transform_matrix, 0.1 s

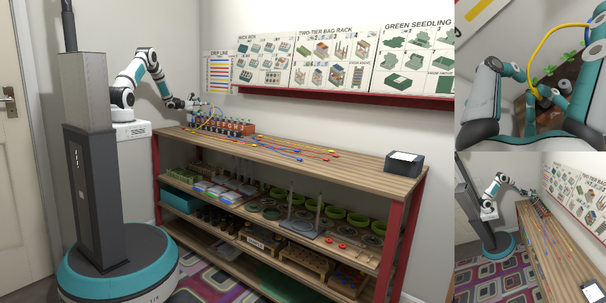R 809 241 906, 94 -25 -21, -23 -3 -97, 26, tips 0 -22 131, 113 -36 129, 12 17 131, -11 17 131, -113 -37 129. Base. Camera -622 -1312 1173, 71 65 -27, 68 -74 2
matrix: -0.237 -0.228 0.945 0.809 -0.968 -0.027 -0.249 0.241 0.082 -0.973 -0.214 0.906; gripper: 0.026; thumb: 0.000 -0.022 0.131; index: 0.113 -0.036 0.129; middle: 0.012 0.017 0.131; ring: -0.011 0.017 0.131; little: -0.113 -0.037 0.129
base: 0.000 0.000 0.000

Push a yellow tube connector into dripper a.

matrix: -0.236 -0.237 0.942 0.806 -0.968 -0.026 -0.249 0.241 0.084 -0.971 -0.224 0.905; gripper: 0.051; thumb: 0.000 -0.036 0.132; index: 0.113 -0.037 0.128; middle: 0.001 0.035 0.126; ring: -0.003 0.033 0.126
